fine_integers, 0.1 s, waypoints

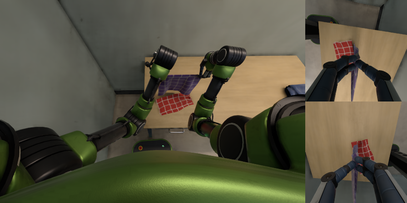R 500 -336 1127, 7 -1 -100, -100 -4 -7, 0, tips 0 -9 146, 12 5 147, -12 5 147. L 513 -85 1128, 7 0 -100, 100 -2 7, 0, tips 0 7 145, 12 -6 146, -12 -6 146. Base. Camera 96 -7 1660, 42 -3 -91, -8 -100 0
49985,-33553,112742,-22354,21425,-879,0,0,-889,14568,1152,528,14668,-1152,481,14724,51276,-8463,112794,22082,21576,811,0,0,680,14471,1151,-645,14583,-1152,-638,14621,0,0,0

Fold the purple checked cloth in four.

46626,-33429,112978,-21979,21240,-1536,0,0,414,13979,1151,-363,14273,-1151,-669,14218,47989,-8266,112924,21775,21262,1369,53,0,-415,13951,1151,181,14230,-1151,218,14254,26,-20,4
